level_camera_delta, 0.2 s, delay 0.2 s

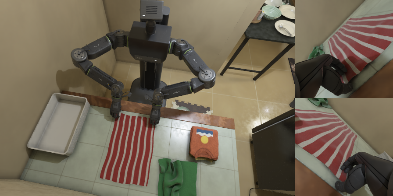R -172 1036 419, 0 100 -2, -19 -2 -98, 30, tips 13 18 104, 18 61 105, 3 61 105, -10 61 102, -23 63 92. L 57 1036 377, 0 100 -2, 19 2 98, 30, tips 13 -18 104, 18 -61 105, 3 -60 105, -11 -61 102, -23 -63 92. Base. Camera 1909, 2 89 46, 100 -2 0

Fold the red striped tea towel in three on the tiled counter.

R500501500500500500501t500500500i500500500m500500500l500500500 L500501499500500500501t500500500i500500500m500499501r500500500l500500500 B500500500
